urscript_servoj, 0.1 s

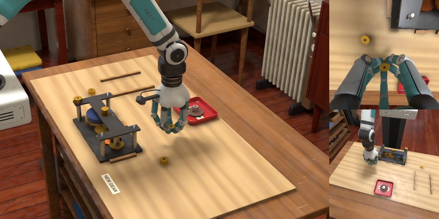R joints 7 43 105 0 32 -43, 576 -60 848, 0 0 -100, 80 60 0, 19, tips 0 -16 146, 17 -6 146, 11 15 146, -11 14 146, -16 -4 146. Torso joints 724. Base. Camera -70 -1248 1748, 39 75 -53, 89 -46 1
servoj([0.1160, 0.7522, 1.8301, -0.0026, 0.5552, -0.7573])
rq_move(224)
set_thumb([0.000, -0.016, 0.146])
set_index([0.017, -0.006, 0.146])
set_middle([0.011, 0.015, 0.146])
set_ring([-0.011, 0.014, 0.146])
set_little([-0.016, -0.004, 0.146])
set_torso([0.724])
set_base([0.000, 0.000, 0.0000])

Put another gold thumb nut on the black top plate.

servoj([0.1073, 0.6829, 1.9014, -0.0003, 0.5540, -1.2130])
rq_move(248)
set_thumb([0.000, 0.005, 0.131])
set_index([-0.012, 0.004, 0.125])
set_middle([-0.007, -0.010, 0.124])
set_ring([0.009, -0.012, 0.123])
set_little([0.015, 0.004, 0.123])
